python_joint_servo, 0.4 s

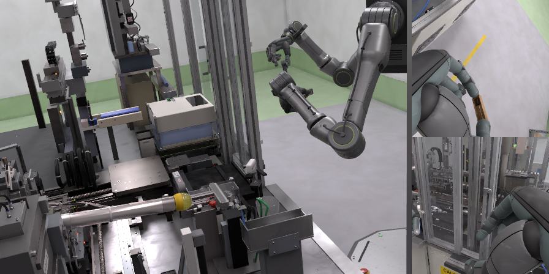R joints 36 8 106 74 -93 0, 570 -14 281, -30 59 -75, 55 75 37, 19, tips 18 30 148, 18 81 149, 8 52 88, -12 48 79, -25 47 71. L joints 2 40 131 88 -83 64, 382 202 191, -45 -83 -33, -81 24 53, 23, tips 20 -28 128, 20 -83 129, 7 -54 74, -12 -51 66, -26 -50 60. Torso joints 854. Camera -324 2022 760, 52 -78 -33, -85 -51 -13
right.servo_j([0.635, 0.141, 1.858, 1.291, -1.629, 0.007])
right.gripper.move(0.019)
right.move_thumb(0.018, 0.030, 0.148)
right.move_index(0.018, 0.081, 0.149)
right.move_middle(0.008, 0.052, 0.088)
right.move_ring(-0.012, 0.048, 0.079)
right.move_little(-0.025, 0.047, 0.071)
left.servo_j([0.033, 0.693, 2.284, 1.540, -1.441, 1.125])
left.gripper.move(0.023)
left.move_thumb(0.020, -0.028, 0.128)
left.move_index(0.020, -0.083, 0.129)
left.move_middle(0.007, -0.054, 0.074)
left.move_ring(-0.012, -0.051, 0.066)
left.move_little(-0.026, -0.050, 0.060)
torso.move(0.854)

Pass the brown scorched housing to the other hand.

right.servo_j([0.635, 0.139, 1.860, 1.290, -1.630, 0.009])
right.move_thumb(0.018, 0.029, 0.149)
right.move_index(0.018, 0.082, 0.149)
right.move_middle(0.007, 0.052, 0.089)
right.move_ring(-0.012, 0.049, 0.078)
right.move_little(-0.026, 0.046, 0.071)
left.servo_j([0.275, 0.342, 2.177, 1.355, -1.695, 1.225])
left.gripper.move(0.007)
left.move_thumb(0.020, -0.030, 0.127)
left.move_index(0.021, -0.079, 0.128)
left.move_middle(0.007, -0.053, 0.075)
